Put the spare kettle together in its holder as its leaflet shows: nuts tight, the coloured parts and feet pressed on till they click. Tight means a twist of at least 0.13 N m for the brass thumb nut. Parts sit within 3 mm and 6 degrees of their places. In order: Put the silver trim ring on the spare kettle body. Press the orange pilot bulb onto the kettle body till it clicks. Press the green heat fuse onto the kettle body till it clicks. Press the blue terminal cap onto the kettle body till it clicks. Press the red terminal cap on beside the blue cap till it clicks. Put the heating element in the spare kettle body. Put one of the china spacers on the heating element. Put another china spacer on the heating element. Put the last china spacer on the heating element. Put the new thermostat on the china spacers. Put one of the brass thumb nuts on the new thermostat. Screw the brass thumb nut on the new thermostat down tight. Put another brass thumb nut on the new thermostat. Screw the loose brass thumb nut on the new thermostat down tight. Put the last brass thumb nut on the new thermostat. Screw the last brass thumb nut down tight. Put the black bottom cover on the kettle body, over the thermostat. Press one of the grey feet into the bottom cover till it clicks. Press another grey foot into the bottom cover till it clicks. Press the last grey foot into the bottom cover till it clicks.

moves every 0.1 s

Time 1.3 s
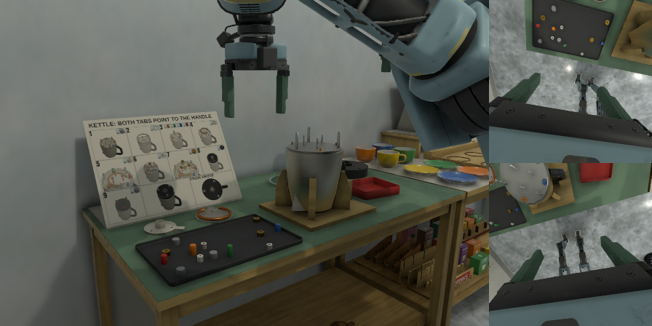C513 R595501494499600500584501554110e659483519 L506521440500600500584500554110e503463363

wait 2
L499500499
L498499497500499500500
L496498495500498500500
L494497494500497501500
L493496492501497501500e503498491
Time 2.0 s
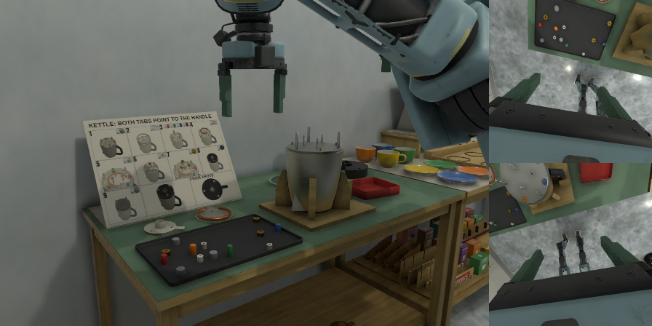C513 R595501494499600500584501554110e659483519 L504521438499600501583500556110e503464362

L492496490501496501500e504497488
L491496488501496501500e503500487
L490495486501495500500e502502486
L489495484500495500500e502503484
L489495483501494500500e503503483
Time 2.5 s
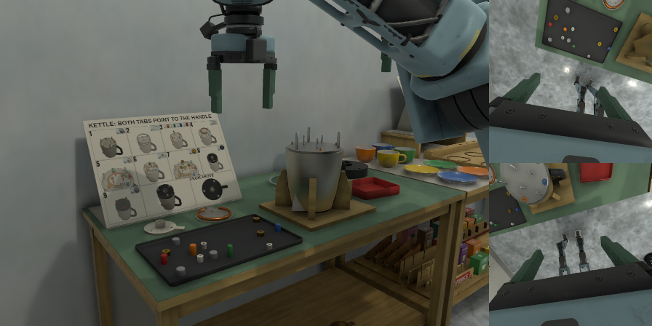C513 R595501494499600500584501554110e659482519 L499519432499600502578499562110e504464354

L490496482501494500500e504503482
L490496481501493500500e504505481
L490497480501493500500e503507480
L490499480502493499500e503509480
L491500480502493498500e504509480
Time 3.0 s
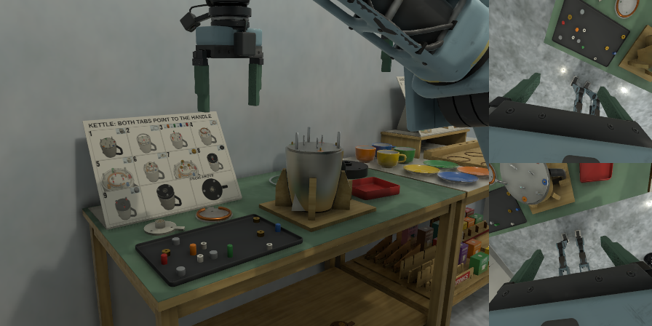C513 R595501494499600500584501554110e659482519 L493517421499600505569497572110e506468343

L493501480502494498500e503512481
L494501481502494498500e502515481
L495503482502494497500e502516482
L496506484502495496500e501518484
L498507486502496496500e501518485
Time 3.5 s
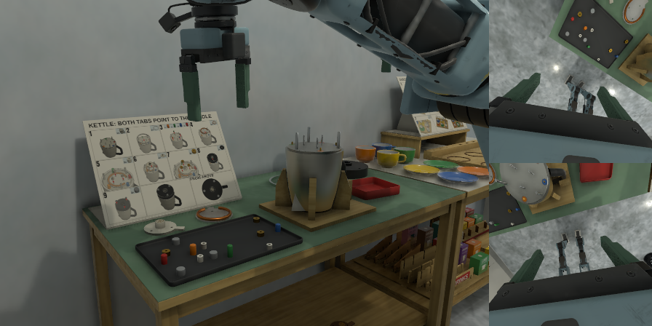C513 R595502494499600500584501554110e659483519 L490518412504599510561490579110e507476333

L500508488503496496500e501518487
L502508490503497495500e500521488
L503509493502498495500e497523493
L503509497502499495500e496523496
L505509499502500496500e496522498
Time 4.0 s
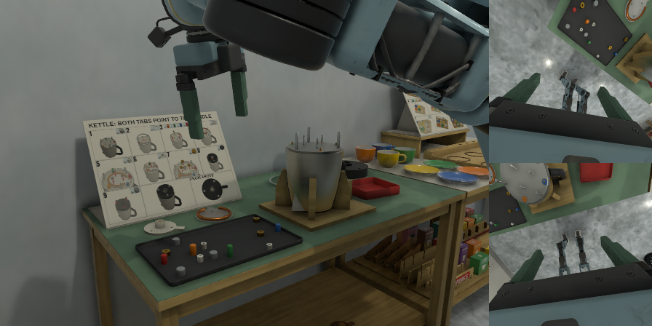C513 R595501494499600500584501554110e659483519 L491523407512598515556480581110e506488327

L506509502502501496500e495522500
L507509504502502496500e494521503
L508508507501503496500e493519506
L509506509501503497500e491519509
L510505510501504497500e491517511
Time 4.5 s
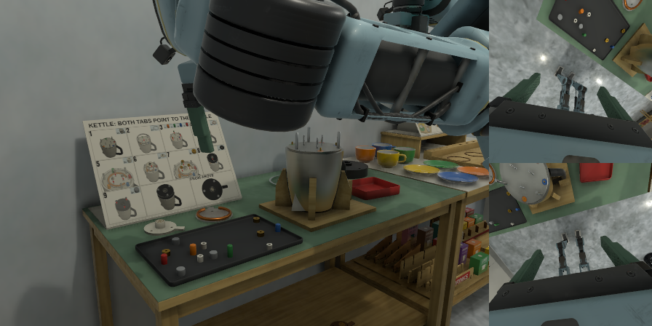C513 R595502494499600500584501554110e659483519 L495527410519596518557474578110e503499330

L510503512501505498500
L510503513500505499500
L510501513499506499500
L511500513499506500500
L510499514499506501500
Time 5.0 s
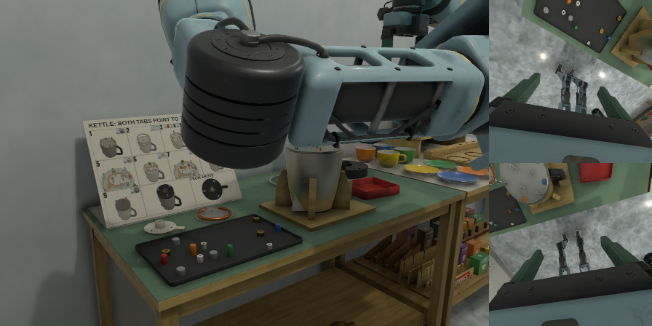C513 R595501494499600500584501554110e659483519 L501528417523596515565473571110e498507339

L510497513499506502500e492501518
Re500500499 L509495513499506502500e495484511
L509494511499506503500e495482511
L509494512498506504500e494489517
L508494511498506504500e494493519
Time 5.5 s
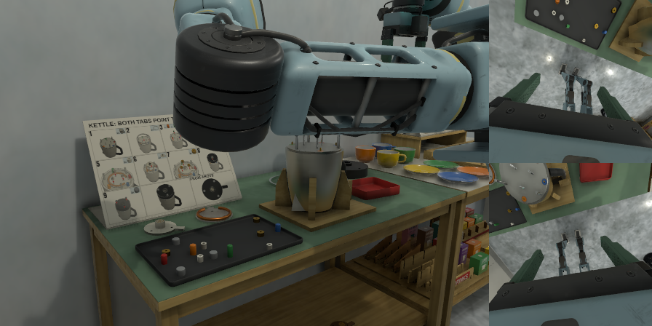C513 R595502493499600500584501554110e659483519 L506525423519598510574479564110e494504347

L507494509498505504500e495491515
L506494507498505505500e497491513
L506492506498504505500e496490513
L505493506498503504500e497490512
L504494505498503504500e497493511
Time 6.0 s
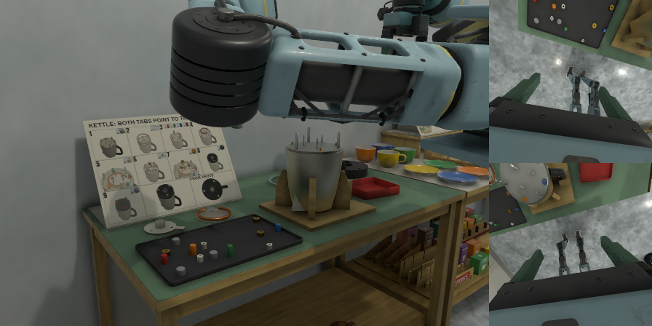C513 R595502494499600500584501554110e659483519 L509522427511599505580489559110e493500355

Re500500500 L503494505498503505500e499491510
L502495504498502504500e500490508
L502494503498502504500e500490507
L502495502499502503500
L502496502499501503500
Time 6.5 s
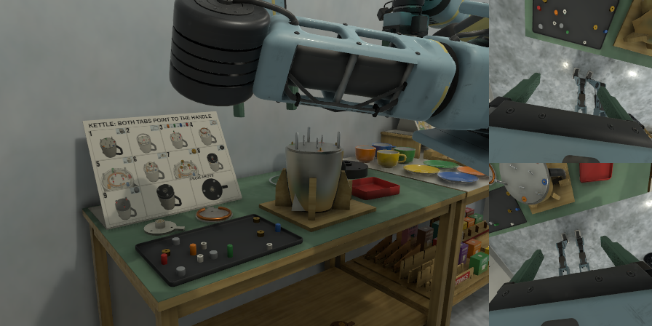C513 R595502494499600500584501554110e659483519 L510519429503600501583497555110e492495359

L501497501499501502500
L500498501499501502500
L500498500e501494500
Le501495500
hold
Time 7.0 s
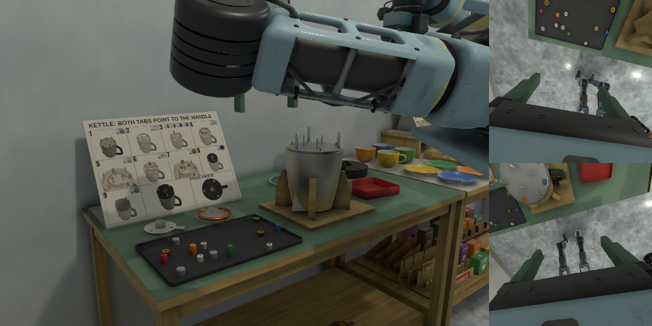C513 R595501494499600500584501554110e659483519 L511517429500600500584500555110e492493360

L500501500
hold
hold
B503499502
B512494509
B525487519
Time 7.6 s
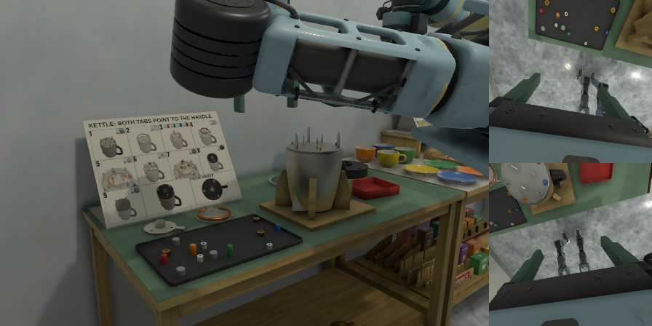C513 R594501494499600500583501555110e657483522 L510517429500600500583500556110e492493361

B537481528
B546478534
B552476538
B552475538
B547477535
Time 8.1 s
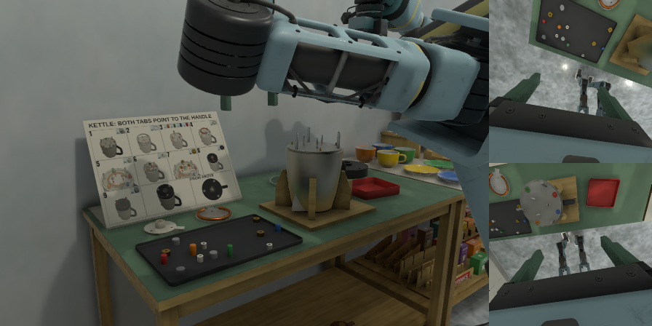C513 R576502516499600500576501565110e637483550 L502518441500600500575500566110e493493370

B539482529
B527487520
B513494510
hold
hold
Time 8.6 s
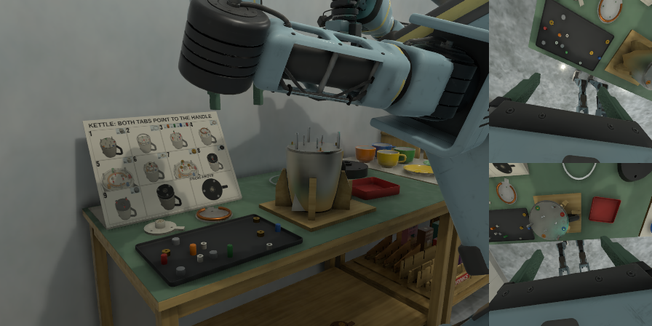C513 R567502526499600499571501570110e624483564 L497518447500600500571500570110e493493375

hold
hold
hold
hold
hold
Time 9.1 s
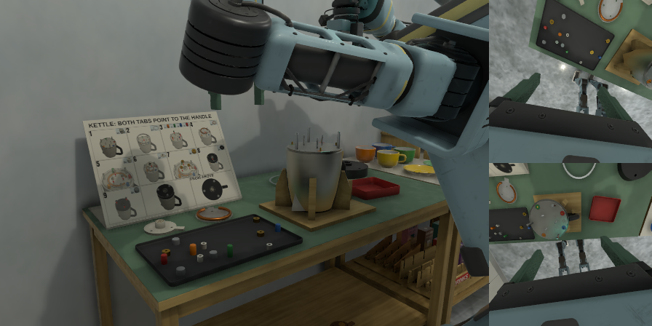C513 R567502525499600500571501570110e625483563 L497518446500600500571500570110e493493374

hold
hold
R499509508500502500460e506500503
R498518516500504500460e515500507
R498529525500507500460e522498509
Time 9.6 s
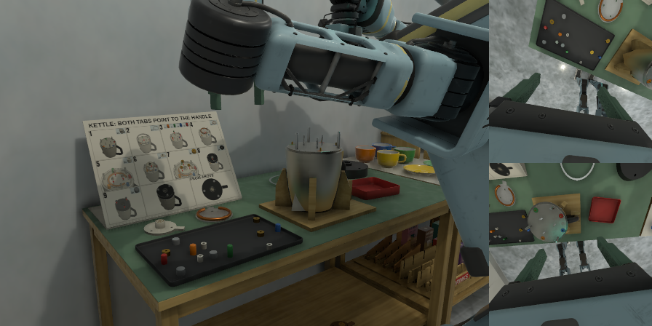C513 R566505529499600500573501568090e628483565 L497518446500600500571500570110e493493374

R497536531500508500460e525496509
R496540535500509500460e524497508
R496541537500510500466e517507508
R496541536500510500500e511516508
R496541536500509500500
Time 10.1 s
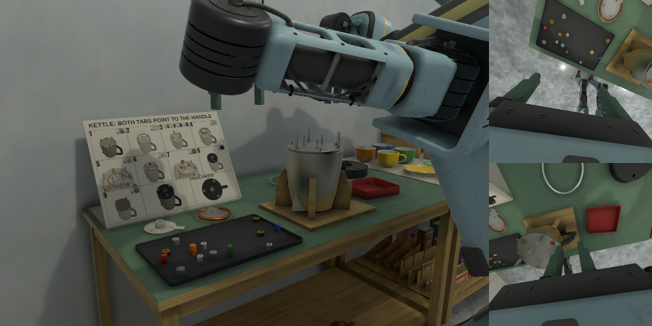C513 R564526547500600500584500554027e638485569 L497518446500600500571500570110e493493374

R496542536501509500500
R496541536501509501500
R496542535500510500500
R495542536500510500500
R495542536501509500500
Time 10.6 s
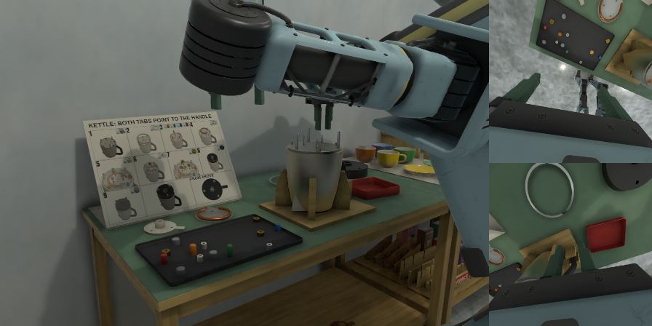C513 R562549567500600499592500538027e639497572 L497517446500600500571500570110e493494374

R496541535501509500500
R496541535501510500500
R495540535501509501500
R495539532500508501500
R496538528500508500500
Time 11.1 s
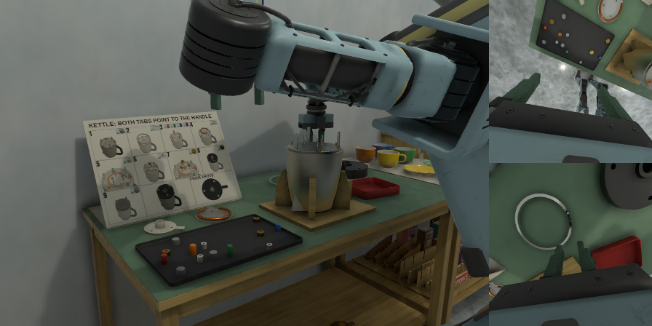C513 R560572586500600499598500522027e635509571 L497517446500600500571500570110e493494374

R497531518501505500500
R498522508
R499511502
hold
hold
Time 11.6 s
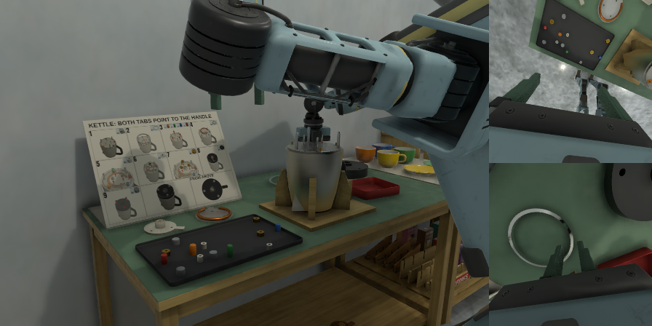C513 R559582591500600500598500518027e632514570 L497517446500600500571500570110e493494374

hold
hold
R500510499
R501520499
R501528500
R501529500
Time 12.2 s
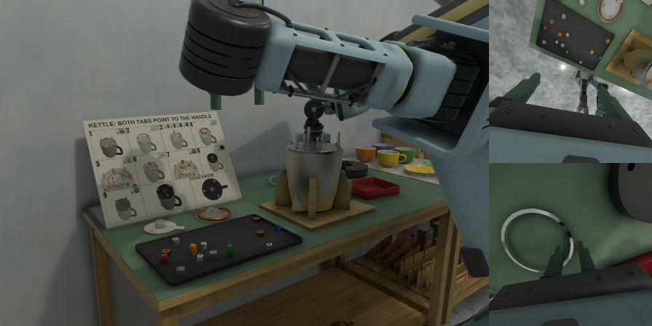C513 R559589591500600500598500517027e632518569 L497517446500600500571500570110e493494374

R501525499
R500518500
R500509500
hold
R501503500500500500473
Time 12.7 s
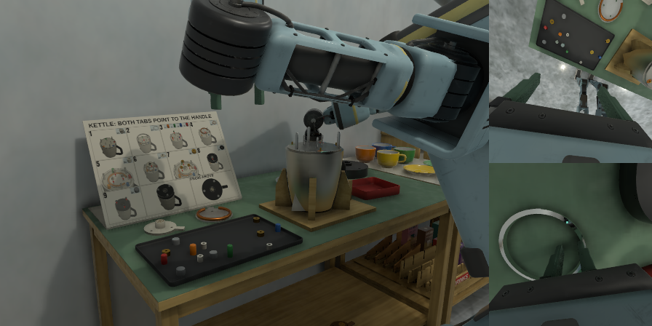C513 R559597591500600500598500518027e630522568 L497517446500600500571500570110e493494374

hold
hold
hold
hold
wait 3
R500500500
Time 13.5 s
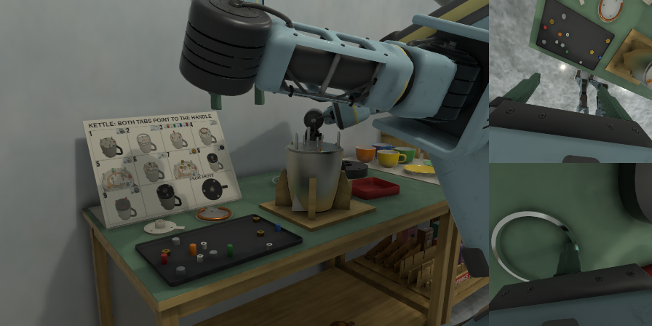C513 R559596591500600500598500518000e631522568 L497517446500600500571500570110e493494374

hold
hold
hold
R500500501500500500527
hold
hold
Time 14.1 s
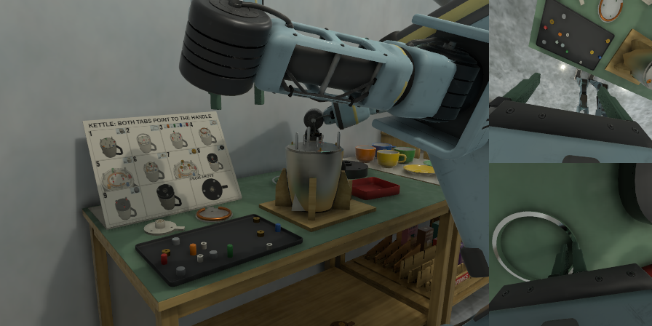C513 R559596591500600500598500518016e631522568 L497517446500600500571500570110e493494374

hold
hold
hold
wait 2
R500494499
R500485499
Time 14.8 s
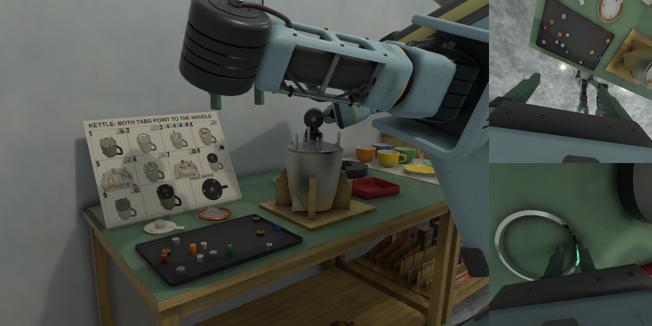C513 R559595591500600500598500518027e631521568 L497518446500600500571500570110e493494374

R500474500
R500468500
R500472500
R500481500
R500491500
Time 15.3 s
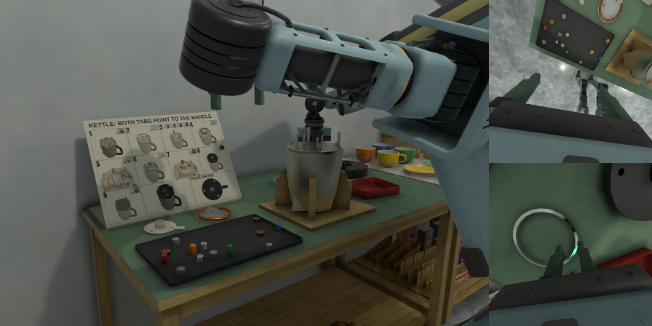C513 R560582591500600500598500518027e633515570 L497517446500600500571500570110e493494374

hold
R500500500
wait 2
R503510500
R506521500
R508529499
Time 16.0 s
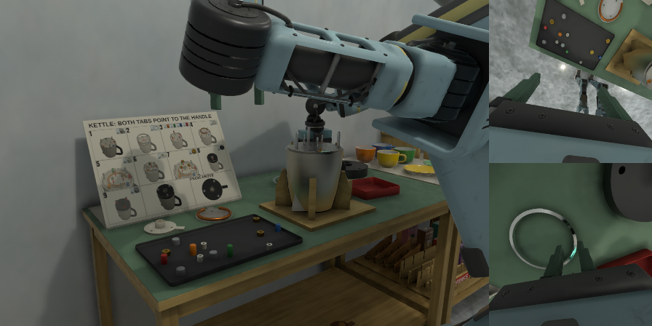C513 R561586591500600500598500518027e634516570 L497518446500600500571500570110e493494374

R507530499
R505526500
R503519500
R501510499
hold
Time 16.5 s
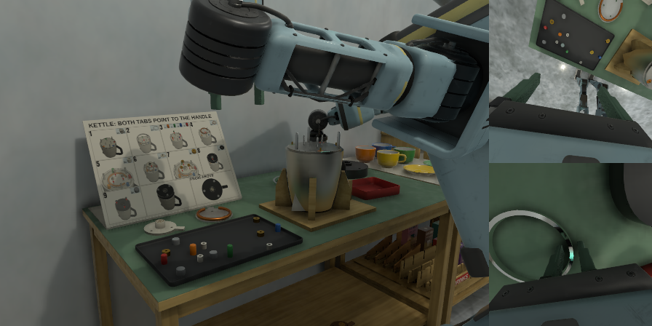C513 R563597590500600500598500518027e635522569 L497517446500600500571500570110e493494374

hold
R500500500500501500473
hold
hold
hold
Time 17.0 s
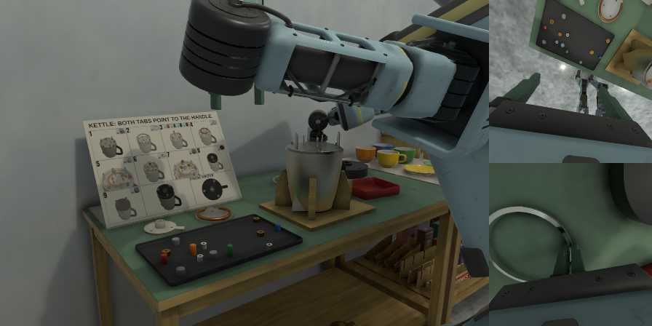C513 R563597590500600500599500517005e635522569 L497517446500600500571500570110e493494374

hold
hold
R500490500
R500479499
R500466495500499500500
R500459490499498500500
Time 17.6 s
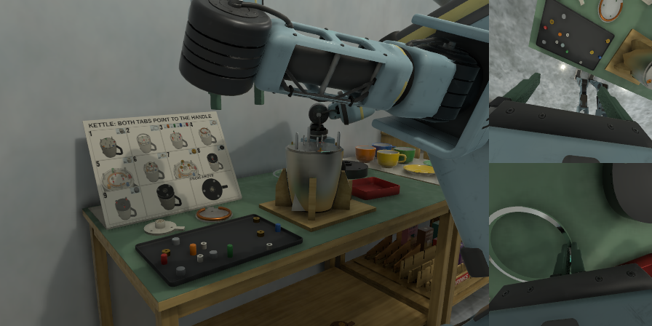C513 R563589589500600500598500517005e637518571 L497518446500600500571500570110e493494374

R499454484499497500500
R500455479500497500500
R500455477500497500500e507476503
R500455477499497500500e504476502
R500456478499496500500e503479501
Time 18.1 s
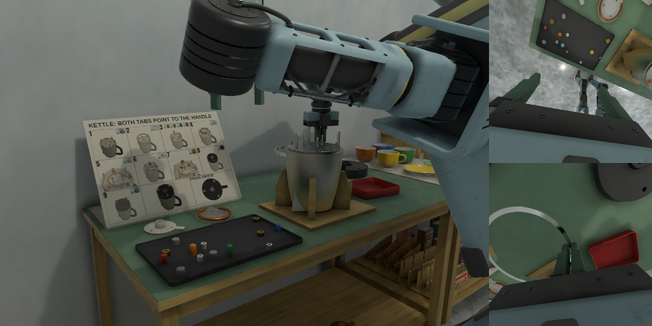C513 R563567580500600501597500522005e641506573 L497518446500600500571500570110e493494374

R500456477500496500500e500478499
R500456476500497500500e498478498
R500456474500496500500
R501464469499495499500
R500467463499494500500
